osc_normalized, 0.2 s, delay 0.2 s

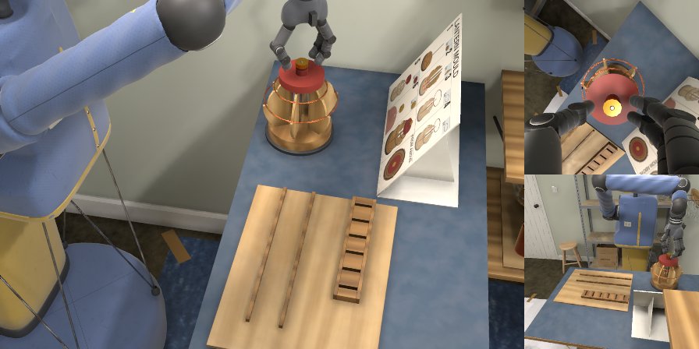R 639 282 242, -2 -1 -100, 76 65 -2, 55, tips 0 -40 177, 15 38 178, -15 38 178. Base. Camera 962 -1165 1353, -20 67 -71, 96 27 -1

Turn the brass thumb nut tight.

[-0.006, -0.005, 0.124, 0.010, -0.044, 0.036, 0.27, 0.000, 0.000, 0.000, 0.000, 0.000, 0.000, 0.000, 0.000, 0.000, 0.000, 0.000, 0.000]
